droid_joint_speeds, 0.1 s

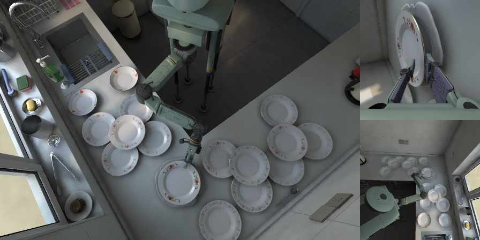R joints 23 94 -95 109 40 -85 3, 822 240 857, 78 -3 -62, -62 2 -78, 23. Torso joints 607. Base. Camera 942 307 2053, -28 -16 -95, -37 93 -5

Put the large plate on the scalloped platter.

[0.01, -0.01, 0.08, 0.04, 0.20, -0.09, -0.04, 0.81, -0.001, 0.000, 0.000, 0.00]
